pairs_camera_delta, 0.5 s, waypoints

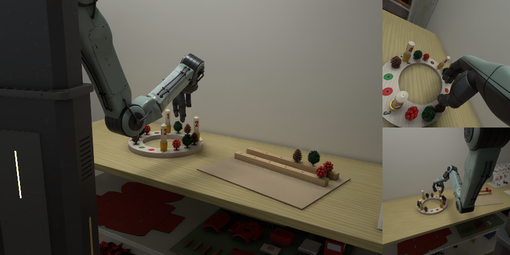R -43 -49 1544, 0 93 37, -23 -36 91, 44, tips 20 24 148, 31 88 150, 8 88 150, -13 48 80. Base. Camera 506, 1 -96 -26

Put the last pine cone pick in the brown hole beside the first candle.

position x=+172 y=+18 z=-86 rotation rx=-2.2 ry=+26.0 rz=+3.7 grip=+1 thumb thumb_x=+0 thumb_y=+0 thumb_z=+0 index index_x=+0 index_y=+0 index_z=+0 middle middle_x=+0 middle_y=+0 middle_z=+0 ring ring_x=+0 ring_y=+0 ring_z=+0 | base forward=+0 left=+0 turn_left=+0.0
